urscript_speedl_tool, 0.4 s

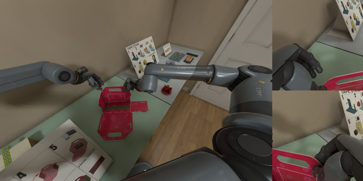R -75 420 408, -61 79 -1, -3 -1 100, 0, tips 18 46 120, 25 59 124, 6 59 123, -14 43 56. L -219 384 407, 48 88 2, 20 -9 -98, 27, tips 17 -26 124, 26 -69 124, 6 -69 125, -13 -40 66. Base. Head -16 46. Camera 565, 0 72 69, 100 0 0

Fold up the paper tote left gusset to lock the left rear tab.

speedl(in_tool([0.000, 0.000, 0.000, 0.00, 0.00, 0.00]), a=5) # right
rq_move(255) # right
set_thumb([0.000, 0.000, 0.000]) # right
set_index([0.000, 0.000, 0.000]) # right
set_middle([0.000, 0.000, 0.000]) # right
set_ring([0.000, 0.000, 0.000]) # right
speedl(in_tool([0.008, -0.005, 0.069, 0.00, -0.03, 0.38]), a=5) # left
rq_move(205) # left
set_thumb([0.000, -0.007, -0.002]) # left
set_index([0.000, 0.008, -0.001]) # left
set_middle([0.000, 0.007, -0.003]) # left
set_ring([0.000, 0.002, -0.004]) # left
set_base([0.000, 0.000, 0.000])
set_head([0.00, 0.00])
